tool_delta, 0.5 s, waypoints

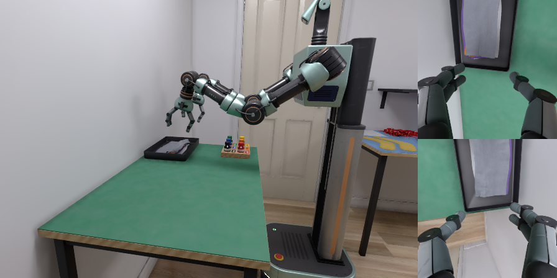R -102 211 1365, -30 95 -9, -94 -29 16, 79, tips 0 -49 145, 12 48 147, -12 48 147. L -142 213 1089, -26 95 19, 94 29 -17, 79, tips 0 49 146, 12 -47 147, -12 -47 147. Base. Camera 386, 0 24 97, 100 -2 0

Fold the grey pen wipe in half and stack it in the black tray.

R475477457487499498547t500472500i500526499m500526499 L474520458514499501547t500528500i500474500m500474500 B500500500
